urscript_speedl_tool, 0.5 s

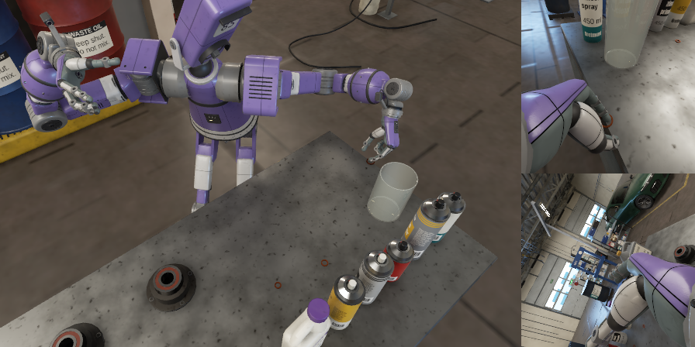R -335 442 628, 96 -8 -27, -25 18 -95, 96, tips 15 -12 123, 21 106 124, 4 106 125, -13 107 122. L 361 869 820, -57 82 -5, -46 -27 85, 15, tips 15 -27 125, 14 -69 126, 6 -44 74, -10 -40 66. Camera 1843, 0 77 64, 100 0 0

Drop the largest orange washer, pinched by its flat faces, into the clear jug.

speedl(in_tool([0.000, 0.000, 0.000, 0.00, 0.00, 0.00]), a=5) # right
rq_move(0) # right
set_thumb([0.000, 0.000, 0.000]) # right
set_index([0.000, 0.000, 0.000]) # right
set_middle([0.000, 0.000, 0.000]) # right
set_ring([0.000, 0.000, 0.000]) # right
speedl(in_tool([0.007, 0.007, -0.028, -0.08, 0.21, -0.37]), a=5) # left
rq_move(218) # left
set_thumb([0.000, 0.000, 0.000]) # left
set_index([0.004, 0.017, -0.002]) # left
set_middle([0.000, 0.000, 0.000]) # left
set_ring([0.000, 0.000, 0.000]) # left
